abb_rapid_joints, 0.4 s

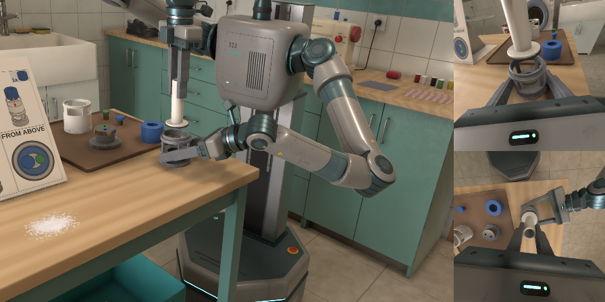R joints 114 7 -92 84 -67 93 -83, 571 60 193, 0 0 -100, 34 94 0, 29. L joints 41 43 -41 115 94 -54 148, 572 53 26, 17 -90 -41, -98 -18 0, 83. Torso joints 594. Base. Camera 1387 708 473, -79 -47 -38, -54 84 8
T_ROB_R: MoveAbsJ [114.0,7.4,-92.2,84.3,-66.5,93.2,-82.7], vmax, fine, tool0;
T_ROB_R: g_MoveTo 28.6;
T_ROB_L: MoveAbsJ [41.3,42.6,-40.6,115.2,93.9,-54.2,147.7], vmax, fine, tool0;
T_ROB_L: g_MoveTo 83.3;
Set_torso [593.9];
Set_base [0.0,0.0,0.0];

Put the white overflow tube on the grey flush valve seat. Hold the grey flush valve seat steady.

T_ROB_R: MoveAbsJ [111.9,7.6,-93.3,86.3,-68.5,91.1,-81.6], vmax, fine, tool0;
T_ROB_R: g_MoveTo 0.0;
T_ROB_L: g_MoveTo 73.3;
